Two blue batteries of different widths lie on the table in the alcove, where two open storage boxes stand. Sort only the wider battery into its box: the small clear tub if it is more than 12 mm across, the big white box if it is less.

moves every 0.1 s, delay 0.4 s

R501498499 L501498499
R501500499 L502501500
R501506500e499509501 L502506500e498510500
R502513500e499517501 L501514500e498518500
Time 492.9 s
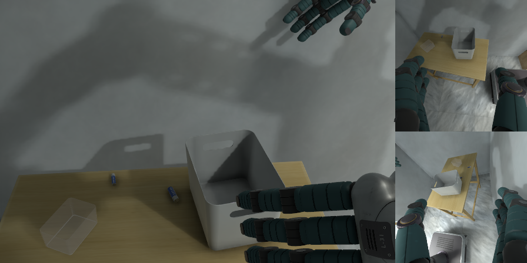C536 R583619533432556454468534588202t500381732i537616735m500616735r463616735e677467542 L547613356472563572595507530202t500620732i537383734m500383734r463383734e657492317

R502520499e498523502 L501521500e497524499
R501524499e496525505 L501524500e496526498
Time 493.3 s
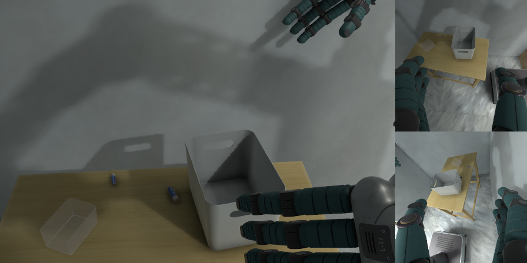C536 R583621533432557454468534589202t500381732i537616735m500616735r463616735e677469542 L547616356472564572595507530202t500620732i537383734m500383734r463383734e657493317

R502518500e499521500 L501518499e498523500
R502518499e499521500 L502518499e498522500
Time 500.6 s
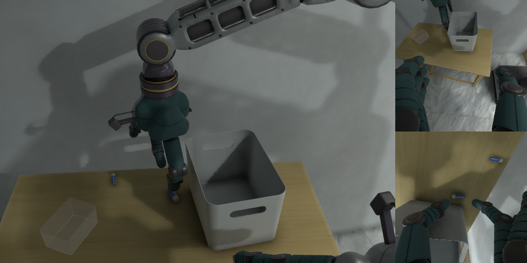C536 R481686462503600503461499592064t500452732i537664706m500545735r463664706e586567474 L547644356472563572595507530202t500620732i537383734m500383734r463383734e658521318

R503513501
R502508501
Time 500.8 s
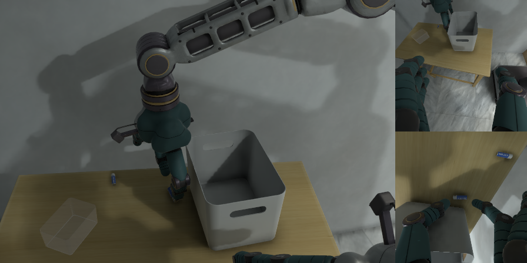C536 R483692461505600505461498592064t500452732i537664706m500545735r463664706e585572472 L546644356472563572595507530202t500620732i537383734m500383734r463383734e658521318

R502503501
R502503501
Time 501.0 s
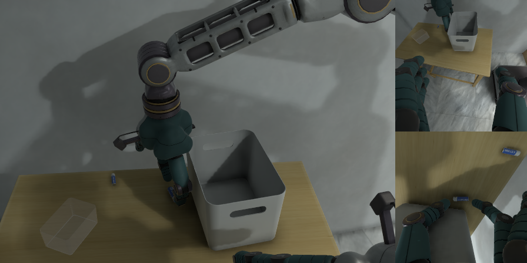C536 R484697461506600505461498592064t500452732i537664706m500545735r463664706e585574472 L547644356472563572595507530202t500620732i537383734m500383734r463383734e658521318

hold
hold
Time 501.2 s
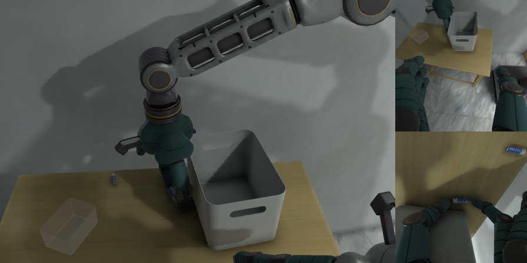C536 R484699461506600504461498592064t500452732i537664706m500545735r463664706e585575472 L547644356472563572595507530202t500620732i537383734m500383734r463383734e658521318

R501501500
R501500500
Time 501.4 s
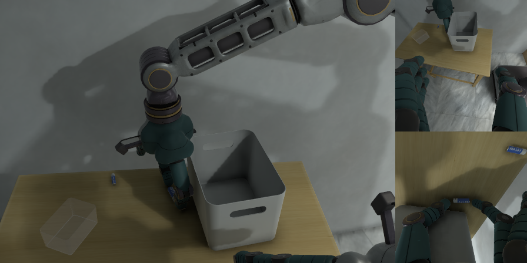C536 R484699461506600504461499592064t500453732i537664706m500545735r463664706e585575473 L547643356472563572595507530202t500620732i537383734m500383734r463383734e658521318

Rt500499501
R501500500
hold
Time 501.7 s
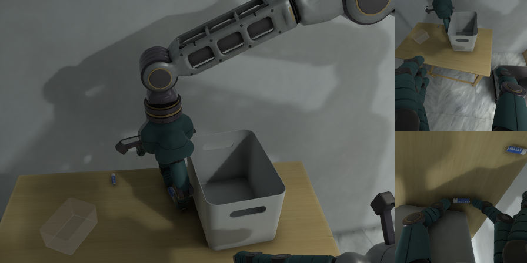C536 R484699461506600503461499592064t500453732i537664706m500545734r463664706e585575473 L547644356472563572595507530202t500620732i537383734m500383734r463383734e657521318

R501500500
Rt500502500m500497500
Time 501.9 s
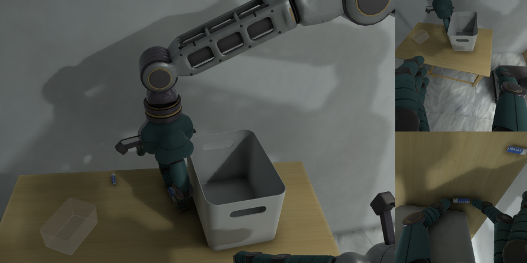C536 R484699461506600503461499592064t500453732i537664706m500545735r463664706e585576473 L547644356472563572595507530202t500620732i537383734m500383734r463383734e657521318

Rt500508500m500492500
Rt500512500m500488500
Rt500512500m500488500
Rt500501500m500499500
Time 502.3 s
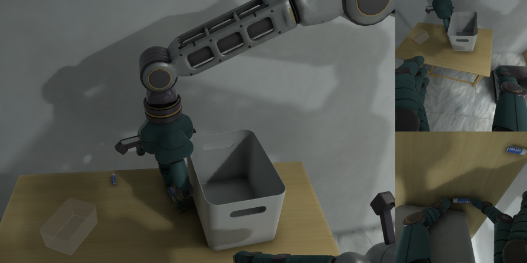C536 R484699461506600504461499592064t500453732i537664706m500545735r463664706e585576473 L547644356472563572595507530202t500620732i537383734m500383734r463383734e657521318

Rt500503499i500496503m500496499r500496503
Rt500506498i500490508m500491497r500490508
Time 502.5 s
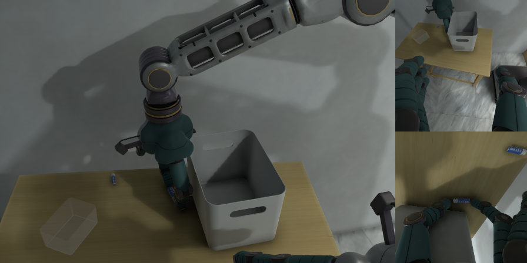C536 R484699461506600503461499592060t500454732i537664706m500542735r463664706e585576473 L547644356472563572595507530202t500620732i537383734m500383734r463383734e657521318

Rt500508498i500490508m500489497r500490508
Ri500490508m500491497r500490508
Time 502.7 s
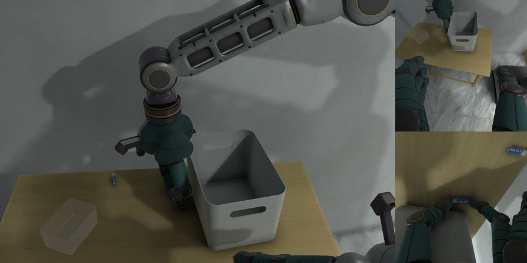C536 R484699460506600503461499592045t500461732i537664706m500534735r463664706e585576472 L547644356472563572595507530202t500620732i537383734m500383734r463383734e657521318

R501499502t500508498i500490507r500490507
Ri500490507r500490507
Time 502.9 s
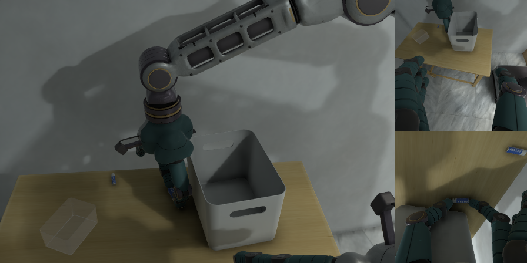C536 R484699460506600503461499592046t500460732i537662708m500534734r463662708e585576472 L547644356472563572595507530202t500620732i537383734m500383734r463383734e657521318

R501498501i500489507r500489507
Ri500489507m500491498r500489507
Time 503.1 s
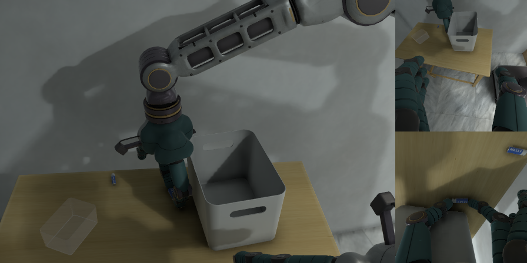C536 R484699460506600503461499592044t500460732i537656713m500533734r463656713e585576472 L547644356472563572595507530202t500620732i537383734m500383734r463383734e657521318

R497497499500500502500t500508498i500489506r500489506
R493497496499499503500i500489506r500489506
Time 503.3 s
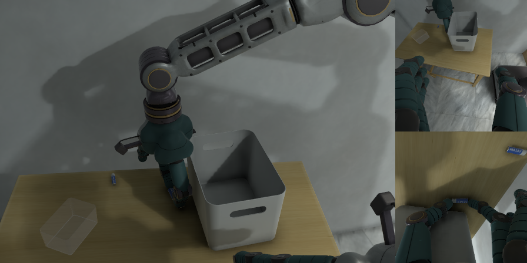C536 R484699461506600504461499592044t500461732i537649718m500533734r463649718e585576472 L547644356472563572595507530202t500620732i537383734m500383734r463383734e657521318

R488497492498496505500i500489506r500489506
R486497488498493506500i500491505m500490497r500491505
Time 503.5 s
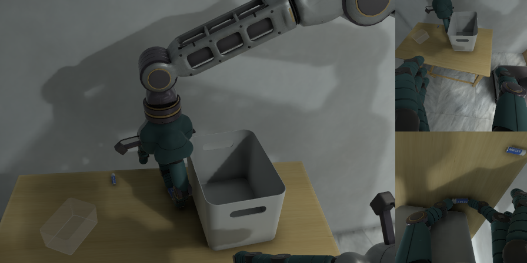C536 R484699461506600504461499592044t500461732i537643722m500533734r463643722e585576472 L547644356472563572595507530202t500620732i537383734m500383734r463383734e657521318

R487497487498489506500
R489497488497485506500
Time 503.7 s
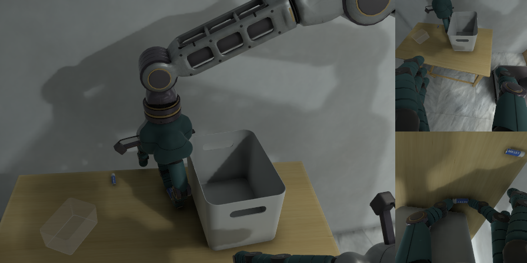C536 R483699460505600503461499592044t500461732i537636726m500533734r463636726e585575472 L547644356472563572595507530202t500620732i537383734m500383734r463383734e658521318

R491497490497484505500
R492497491497484505500
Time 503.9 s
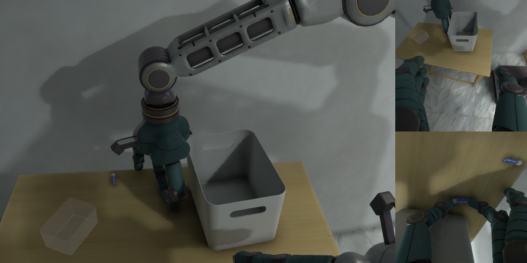C536 R480699458501600502457499590044t500462732i537629730m500533734r463629730e585576472 L547644356472563572595507530202t500620732i537383734m500383734r463383734e658521318

R493497490497484505500
R493498490497484504500
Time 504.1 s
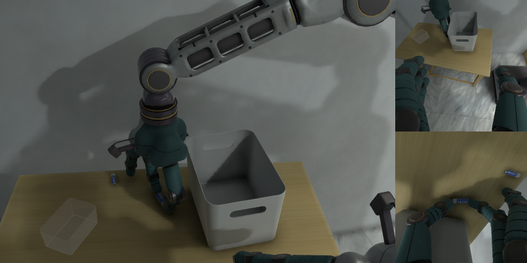C536 R477699455497600500449498586044t500462732i537626732m500533734r463626732e585576472 L547644356472563572595507530202t500620732i537383734m500383734r463383734e658521318

R494498490497486504500
R494499491497488503500
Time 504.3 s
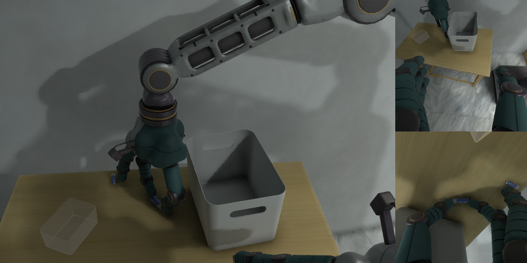C536 R474699453494600498439498579044t500462732i537625732m500533734r463625732e585575473 L547644356472563572595507530202t500620732i537383734m500383734r463383734e658521318

R494498491497490503500
R494499491497492503500
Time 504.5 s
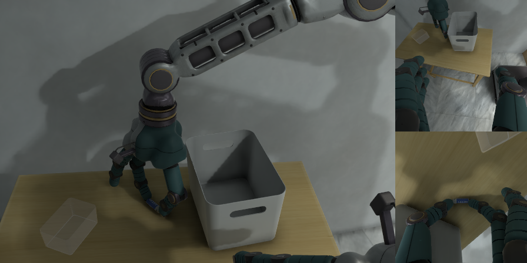C536 R473699450492600495430498571044t500462732i537625732m500533734r463625732e585574474 L547644356472563572595507530202t500620732i537383734m500383734r463383734e658521318

R495500492497495503500
R497501494497498503500
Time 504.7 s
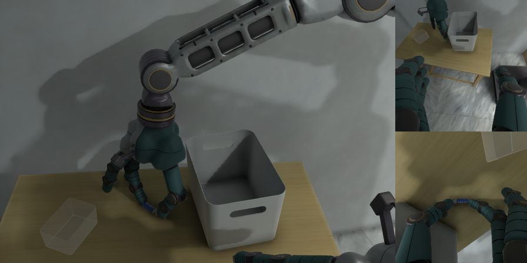C536 R471699448490599492422498563044t500462732i537625732m500533734r463625732e585576474 L547644356472563572595507530202t500620732i537383734m500383734r463383734e658521318

R499500496
hold
